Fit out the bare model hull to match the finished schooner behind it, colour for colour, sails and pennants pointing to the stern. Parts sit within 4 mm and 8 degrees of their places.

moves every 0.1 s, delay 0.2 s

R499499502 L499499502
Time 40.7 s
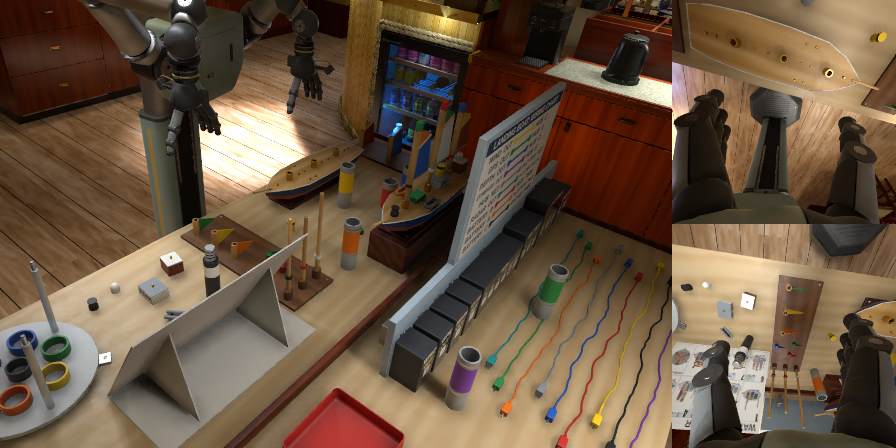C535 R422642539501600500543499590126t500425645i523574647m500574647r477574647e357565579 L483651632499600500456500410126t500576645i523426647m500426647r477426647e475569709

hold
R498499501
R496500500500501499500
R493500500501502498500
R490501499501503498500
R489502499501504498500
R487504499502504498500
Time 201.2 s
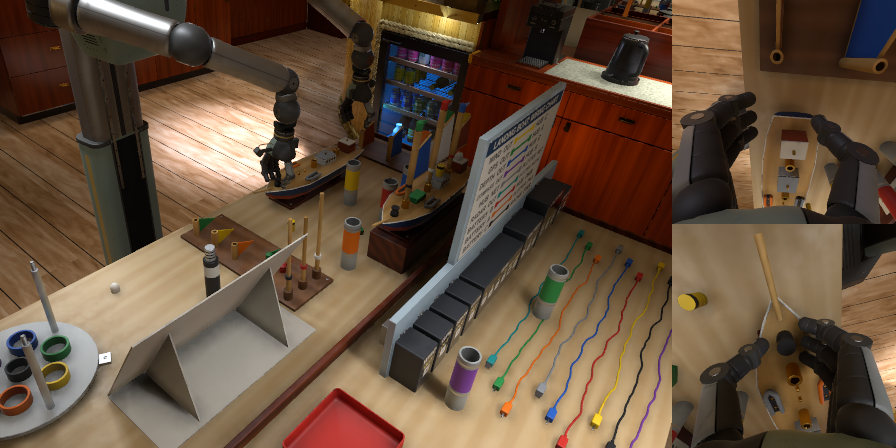C535 R470700594491599504431491572037t500472645i523526646m500528646r477526646e417593562 L532686683502600504579501439063t500541645i523460646m500460647r477461646e473578712

hold
R498494500
R498488500
R498484499
R498485499
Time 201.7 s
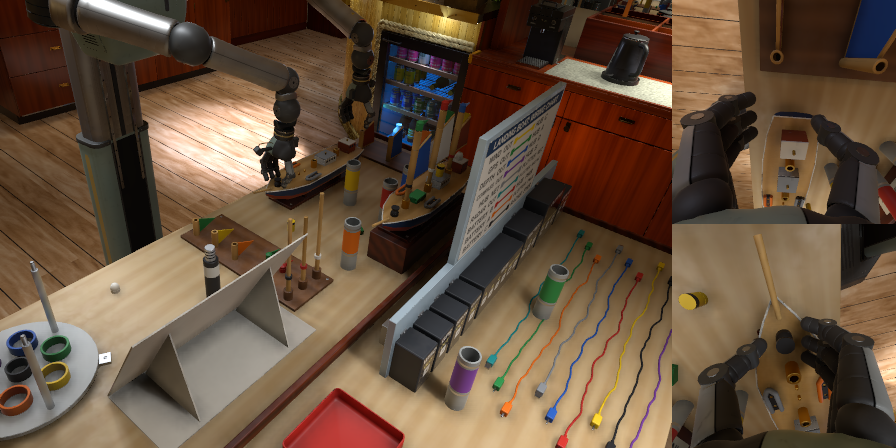C535 R470699594491599504431491572040t500471645i523527647m500528646r477527646e417592562 L532686683502600504579501439063t500541645i523460646m500460647r477461646e473578712

R498491499
R498496500
hold
R498499500
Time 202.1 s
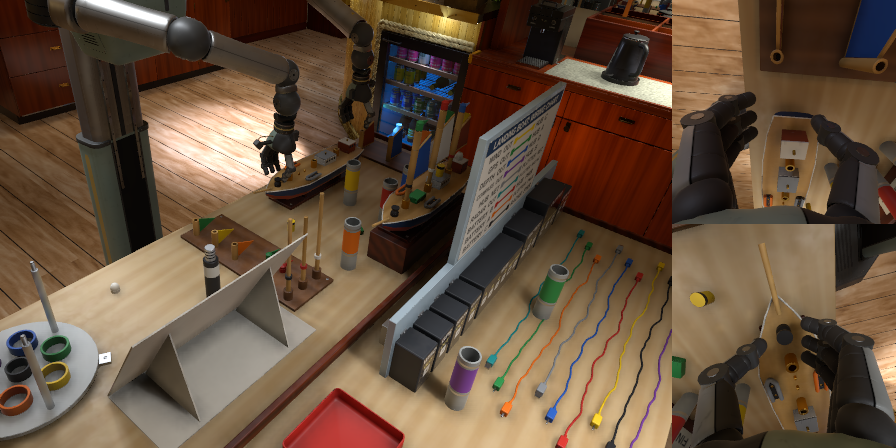C535 R470694594491599504431491572040t500471645i523527647m500528646r477527646e418589559 L532686683502600504579501439063t500541645i523460646m500460647r477461646e473578712

R497497499
R493487494501501500500
R488478487500502500500
R478480474500505500500
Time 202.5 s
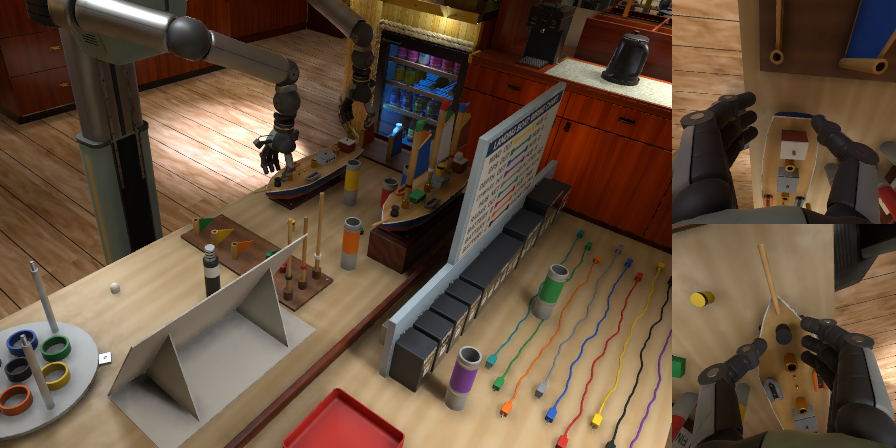C535 R469693594490599504431490572040t500471645i523527647m500528646r477527646e418588559 L532686683502600504579501439063t500541645i523460646m500460647r477461646e473578712

R469488465500508499500
R465497460500510499500e479494450
R465503461500510499500e476499455
R465506461499509500500e473504459
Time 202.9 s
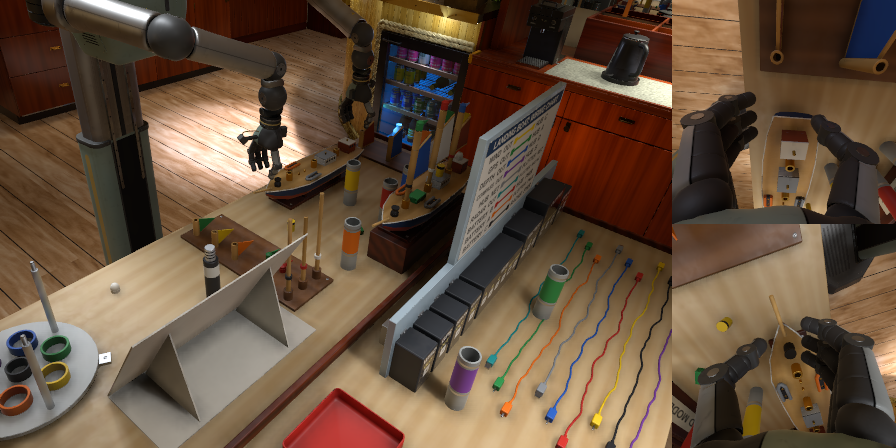C535 R460686582492600505438491578040t500471645i523527647m500528646r477527646e412583541 L532686683502600504579501439063t500541645i523460646m500460647r477461646e473578712

R465508462499509500500e471505462
R465509461499510500500e469504464
R465509461500510499500e468503466
R465508461500509499500
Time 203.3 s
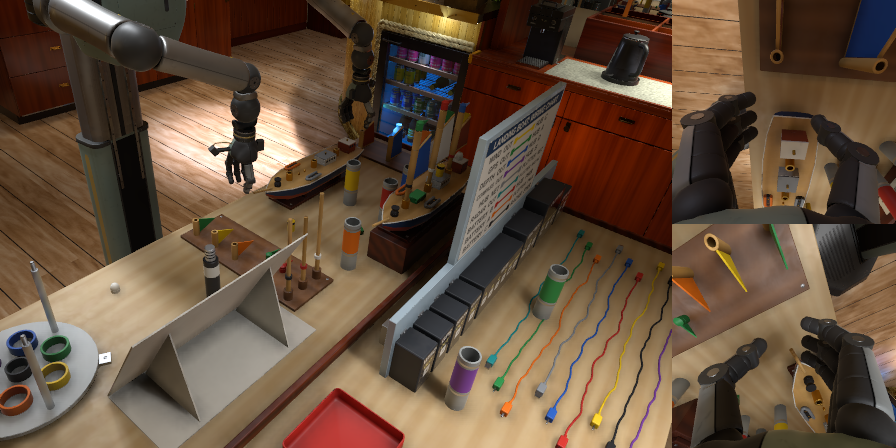C535 R445689565494600505450493586040t500471645i523527647m500528646r477527646e400583522 L532686683502600504579501439063t500541645i523460646m500460647r477461646e473578713

R466508461499509499500
R465509460499509500500
R465508461499510500500
R465508461499510499500
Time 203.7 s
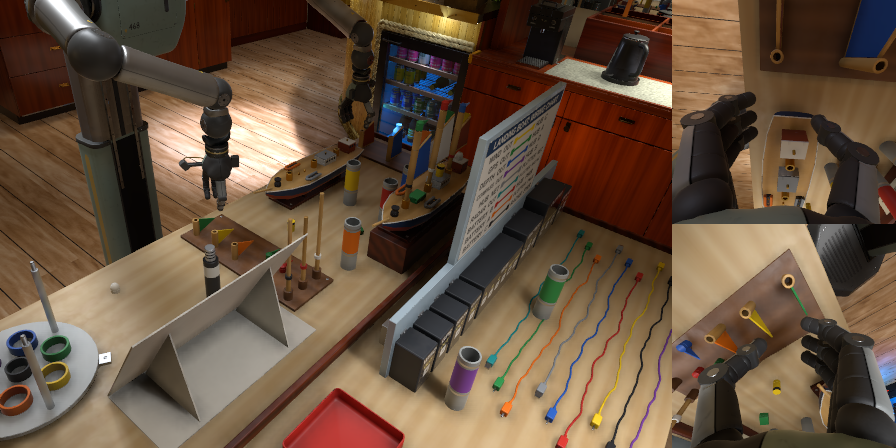C535 R431693547496600504463494593040t500471645i523527647m500528646r477527646e385584507 L532686683502600504579501439063t500541645i523460646m500460647r477461646e473578713

R465509461499509499500e460500481
R465509461499509500500e461498484
R466508461500510500500e462500487
R465509461499510500500e461502489
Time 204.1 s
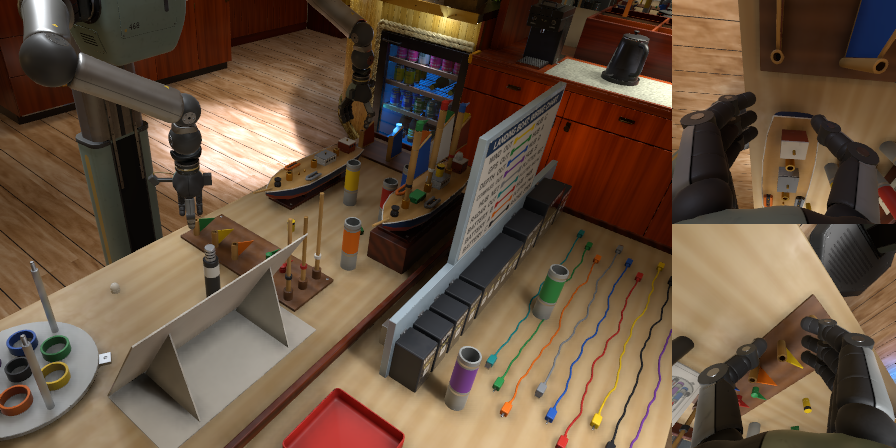C535 R417697530497600504476496597040t500471645i523527647m500528646r477527646e367585497 L532686683502600504579501439063t500541645i523460646m500460647r477461646e473578713

R466509461499509499500e460501491
R465509461499509499500e461499493
R466508461499510499500
R466508462499510500500
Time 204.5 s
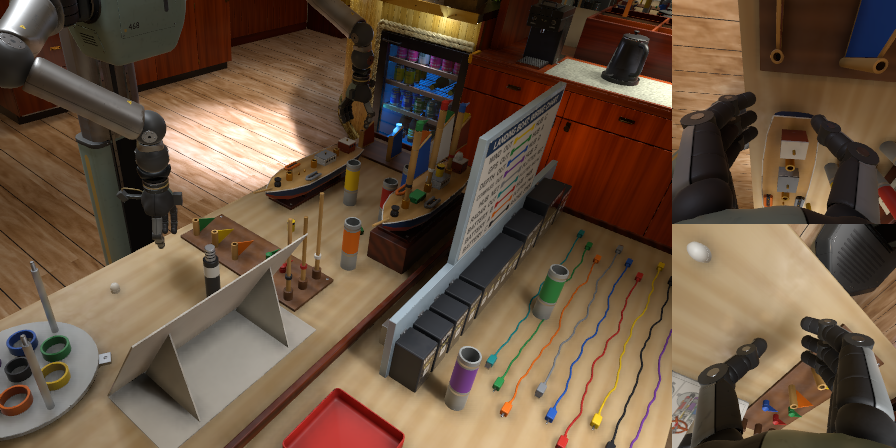C535 R402702512499600503491497600040t500471645i523527647m500528646r477527646e349585491 L532686683502600504579501439063t500541645i523460646m500460647r477461646e473578712

R465509462499509500500
R468510463498509499500
R470512466498509500500
R477515475499506500500
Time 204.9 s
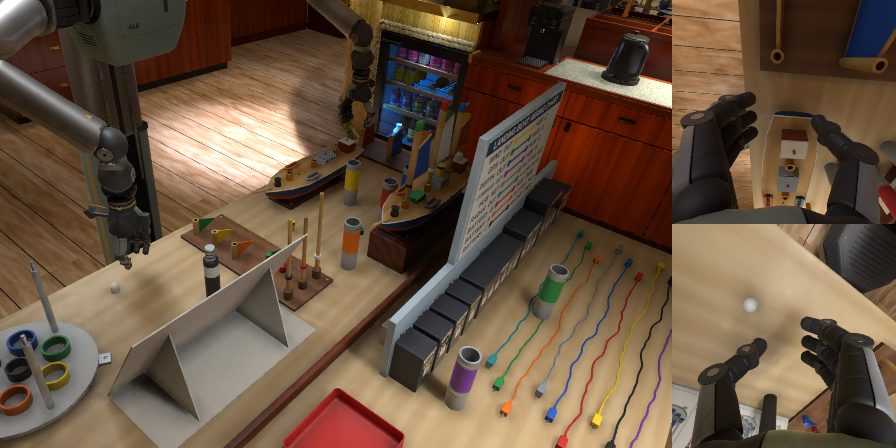C535 R388706495499600502505498600040t500471645i523527647m500528646r477527646e332585490 L532686683502600504579501439063t500541645i523460646m500460647r477461646e473578712

R486517485500504500500
R493511493
hold
hold
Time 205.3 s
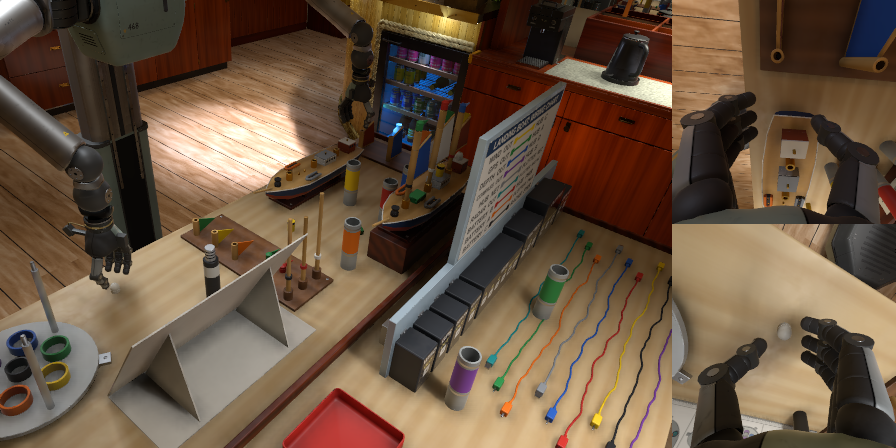C535 R380712486499600501514499599040t500471645i523527647m500528646r477527646e326588490 L531686683502600504579501439063t500541645i523460646m500460647r477461646e473579712

R499499502
hold
hold
R500500501
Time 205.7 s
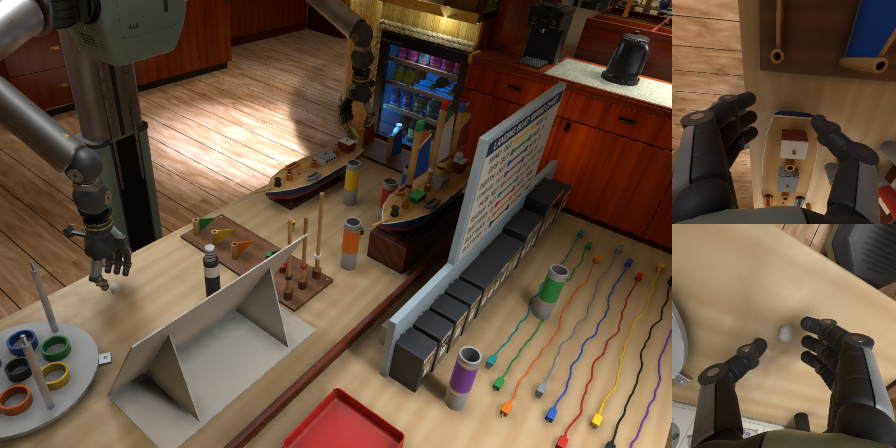C535 R379713485499600501514499599040t500471645i523527647m500528646r477527646e326588490 L532686683502600504579501439063t500541645i523460646m500460647r477461646e473579712

R501500501
hold
hold
hold
R499508501499500499500
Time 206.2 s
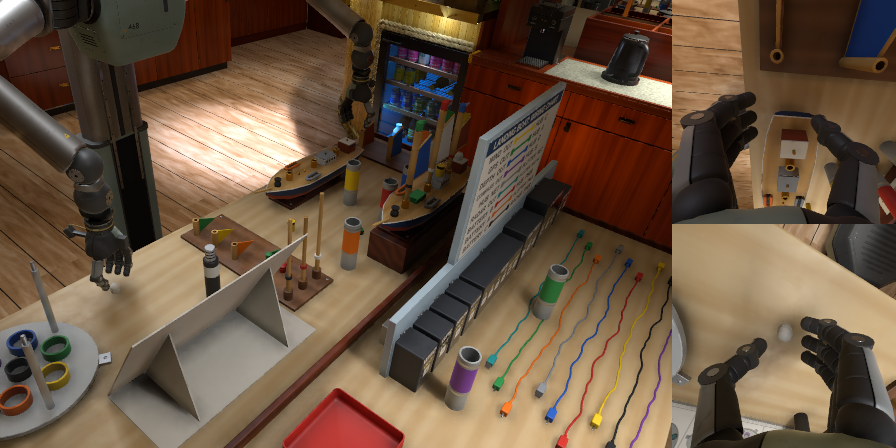C535 R380713485499600501514499599040t500471645i523527647m500528646r477527646e327588490 L532686683502600504579501439063t500541645i523460646m500460647r477461646e473579712

R500516501
R500516501
R500512501
R499507501
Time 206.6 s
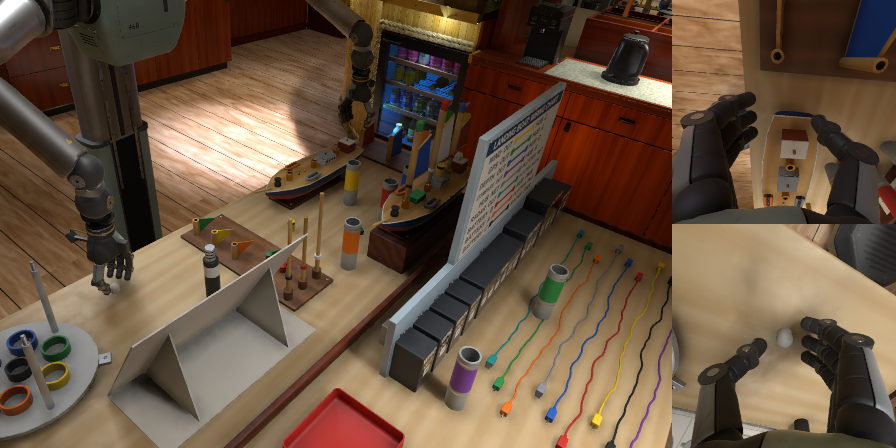C535 R380717486500600500514500599040t500471645i523527647m500528646r477527646e328590490 L532686683502600504579501439063t500541645i523460646m500460647r477461646e473579712

hold
hold
hold
Rt500503500i500496500m500497500r500497500
